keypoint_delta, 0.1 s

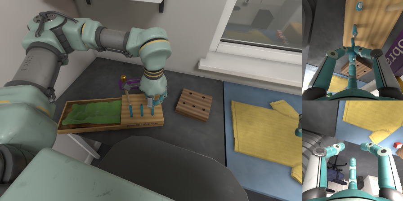R 397 309 126, 0 100 0, 87 0 -49, 44, tips 0 -30 147, 26 15 147, -26 15 147. L 6 424 318, 0 100 0, -70 0 71, 5, tips 0 12 146, 6 -4 146, -10 -7 147. Base. Head 19 52. Camera 559, 0 79 61, 100 0 0

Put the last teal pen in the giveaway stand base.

R500500500496500502504500498t500500500i500500500m500500500 L499512499504501497497501504t501491496i494502497m510509494 B500500500
